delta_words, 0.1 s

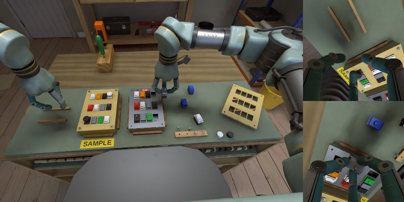R 55 452 411, 0 100 3, 0 3 -100, 20, tips 0 -18 145, 16 8 146, -17 8 146. L -351 429 322, 0 100 0, -6 0 100, 37, tips 0 27 146, 23 -14 147, -23 -14 147. Base. Head -4 52. Camera 577, 0 79 61, 100 0 0

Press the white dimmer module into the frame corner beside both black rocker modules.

R left 42 down 10 away 28 tipaway 1 ccw 3 close 15t500506497i490496495m510496495 L right 0 close 1t500500500i499500500m500500500 B500500500
